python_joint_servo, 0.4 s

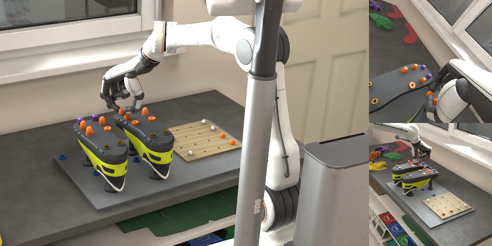R joints -7 10 98 13 47 -55, 657 152 193, 0 -1 -100, 82 57 0, 2, tips 24 49 154, 26 82 156, 9 64 89, -14 60 79, -31 60 72. Torso joints 395. Base. Camera -916 758 981, 80 -42 -44, -45 -89 4
arm.servo_j([-0.118, 0.172, 1.717, 0.223, 0.827, -0.962])
arm.gripper.move(0.002)
arm.move_thumb(0.024, 0.049, 0.154)
arm.move_index(0.026, 0.082, 0.156)
arm.move_middle(0.009, 0.064, 0.089)
arm.move_ring(-0.014, 0.060, 0.079)
arm.move_little(-0.031, 0.060, 0.072)
torso.move(0.395)
base.move(0.000, 0.000, 0.000)

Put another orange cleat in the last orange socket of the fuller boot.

arm.servo_j([-0.207, 0.167, 1.751, 0.203, 0.756, -0.846])
arm.gripper.move(0.001)
arm.move_thumb(0.025, 0.056, 0.151)
arm.move_index(0.027, 0.075, 0.153)
